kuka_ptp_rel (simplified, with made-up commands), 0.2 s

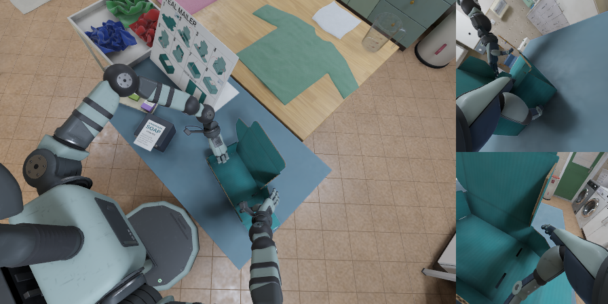R joints 129 35 16 115 3 11 -7, 509 -173 919, -7 49 -87, 98 -12 -14, 81, tips 12 -31 89, 23 120 82, 3 128 86, -15 122 82. L joints 105 24 40 83 2 -39 -105, 505 61 880, -2 -12 -99, 13 98 -12, 17, tips 14 -30 102, 18 -60 104, 3 -59 104, -11 -61 102. Torso joints 746. Base. Camera 310 -179 1814, 25 23 -94, 79 -61 6

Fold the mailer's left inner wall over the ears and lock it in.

R: PTP_REL {A1 0.60, A2 0.22, A3 -0.35, A4 1.01, A5 0.60, A6 0.14, A7 0.68}
L: PTP_REL {A1 0.91, A2 1.45, A3 -0.82, A4 3.34, A5 -1.42, A6 4.46, A7 -2.60}
L: GRIP(14.2)
